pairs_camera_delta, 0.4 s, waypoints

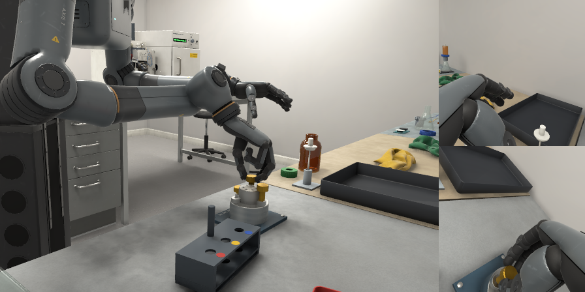R 74 64 847, -4 98 22, 98 8 -20, 17, tips 17 29 123, 25 62 124, 6 63 124, -14 43 56. L 158 -115 1131, 43 77 -47, -90 35 -25, 96, tips 17 13 122, 29 -106 123, 6 -107 125, -18 -107 121. Base. Camera 337, 4 -98 -21

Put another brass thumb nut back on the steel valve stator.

R: position x=+2 y=+1 z=+0 rotation rx=-2.1 ry=+50.8 rz=+11.2 grip=-15 thumb thumb_x=+2 thumb_y=+19 thumb_z=-6 index index_x=-1 index_y=-8 index_z=-3 middle middle_x=+0 middle_y=-10 middle_z=-4 ring ring_x=+0 ring_y=+0 ring_z=+0 | L: position x=+1 y=+1 z=+0
